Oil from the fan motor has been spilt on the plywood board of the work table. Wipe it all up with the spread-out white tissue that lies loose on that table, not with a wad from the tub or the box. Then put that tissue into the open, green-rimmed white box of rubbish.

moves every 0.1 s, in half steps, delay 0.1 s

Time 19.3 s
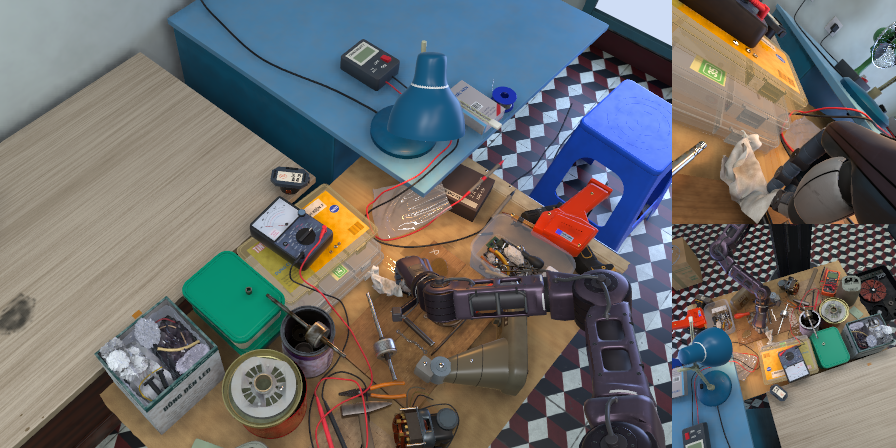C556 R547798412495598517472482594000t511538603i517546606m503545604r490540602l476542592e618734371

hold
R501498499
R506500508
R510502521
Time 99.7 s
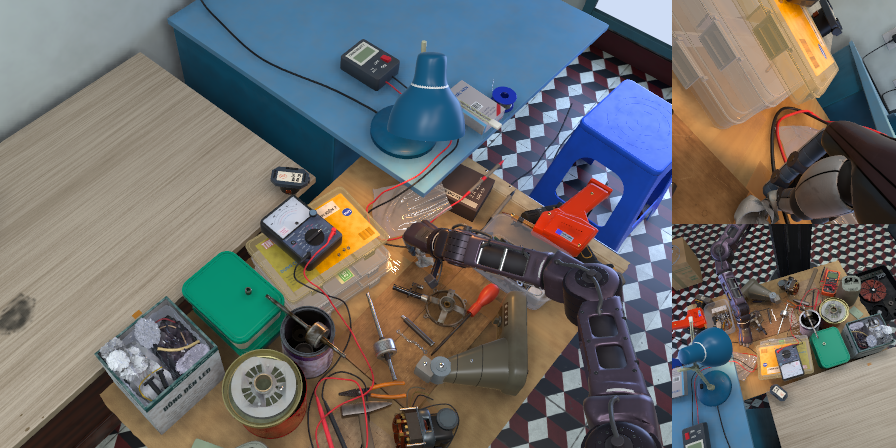C556 R557804436513597521428495569000t511537605i519541605m503543606r490539602l477540592e614732372

R508500491496502504500
R508500491t504516494i498490496
R508498491497502503500
R507498490497500503500t504517494
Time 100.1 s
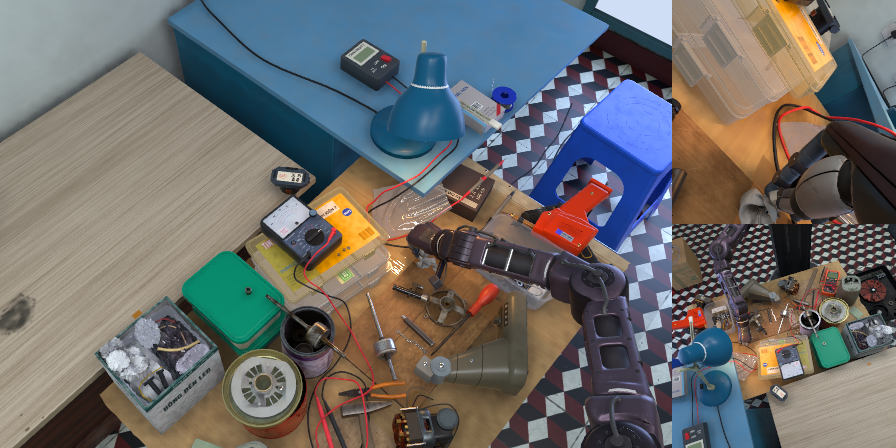C556 R558804434511598518428495569000t510537605i517542605m502543606r490539602l477540592e616732372

R507498490496500504500
R508500491497502503500m501494497
R510500493497502503500i500489495
R508498491497502503500
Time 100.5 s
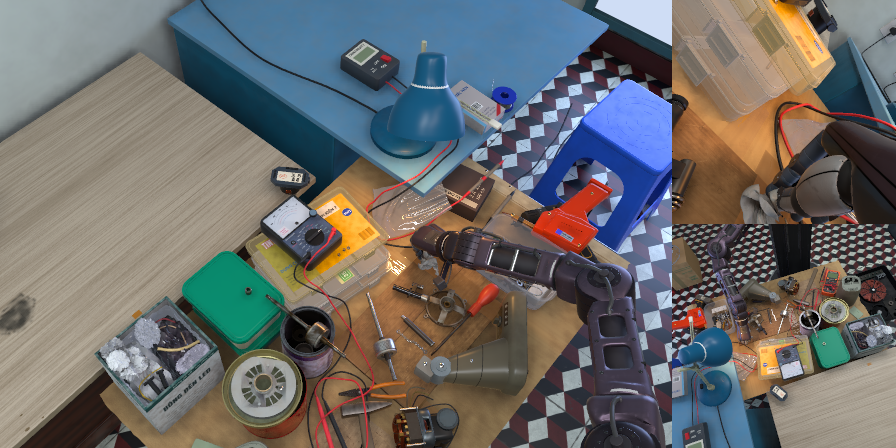C556 R560804433509598516429495570000t510537605i517542605m502543606r490539602l477540592e619731372

R508498491497500503500
R508498491497500503500i496491496
R508500494497502503500
R508500494
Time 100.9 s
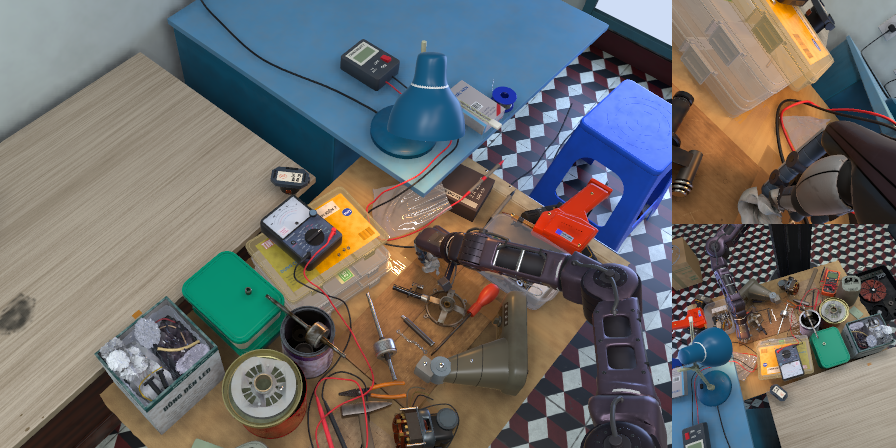C556 R562804431507599514429495571000t510538605i520540605m502543606r490539602l477540592e621730371

R507500496
R507498496
R506498497
R506498497
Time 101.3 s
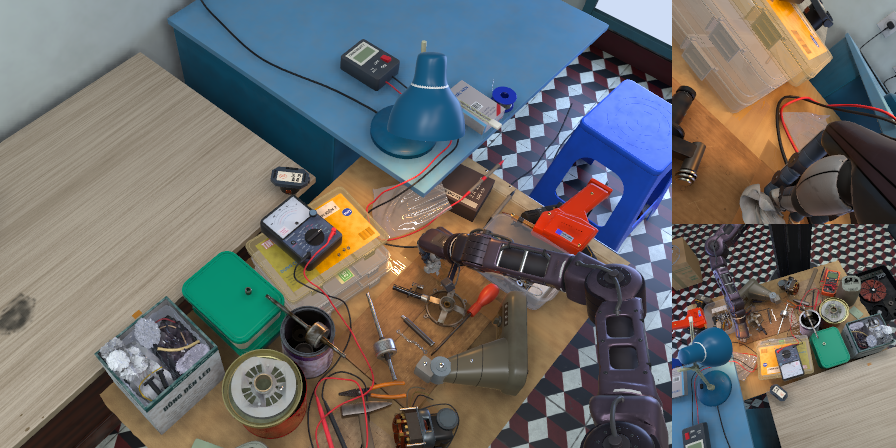C556 R563804431506599513430495571000t510538605i518541605m502543606r490539602l477540592e622730371

R506498497
R507498496
R508498497
R508498497
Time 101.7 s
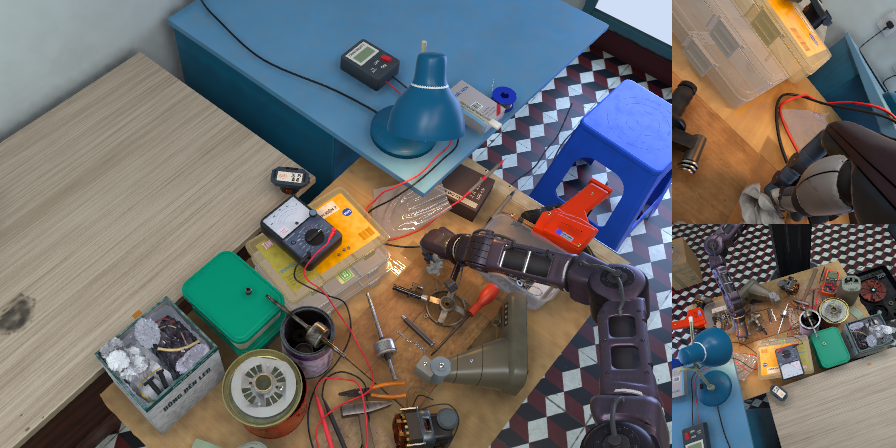C556 R565804431506599513430495571000t510538605i518541605m502543606r490539602l477540592e623730371

R506500497
R506500497
R506498497
R508498497
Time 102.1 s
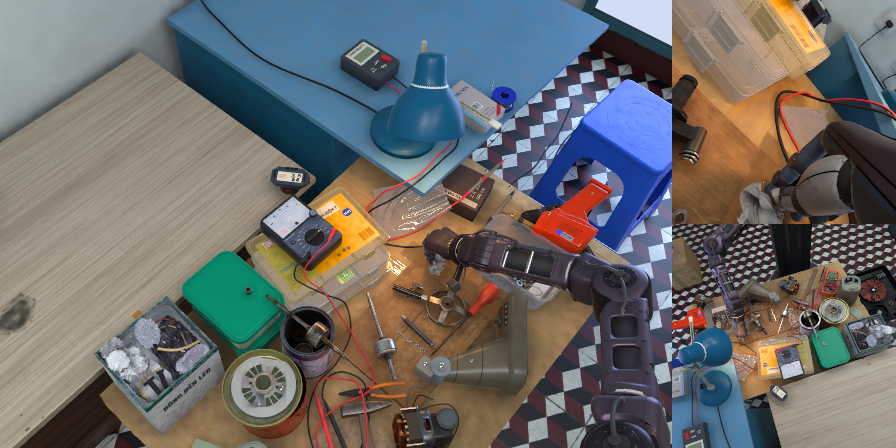C556 R566804431506599513430495571000t510538605i518541605m502543606r490539602l477540592e624729370

R508498497
R507498499
R506498497
R506500497
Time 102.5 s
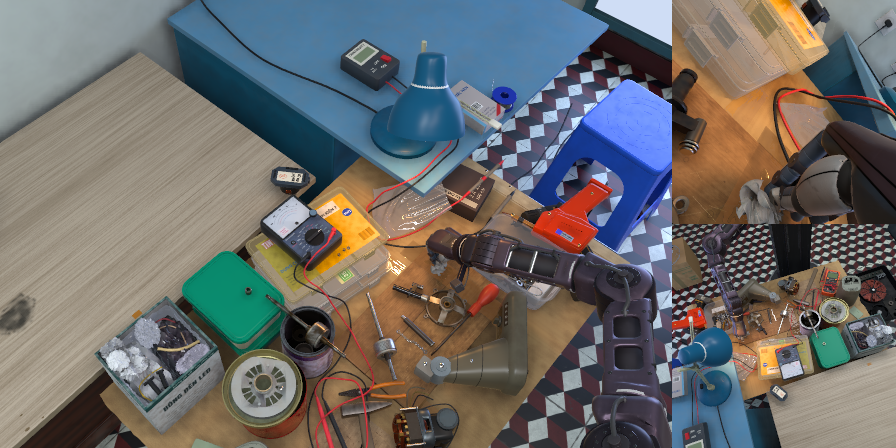C556 R568804431506599513430495571000t510538605i518541605m502543606r490539602l477540592e625729370

R507500499
R507498501
R507498501
R506498500
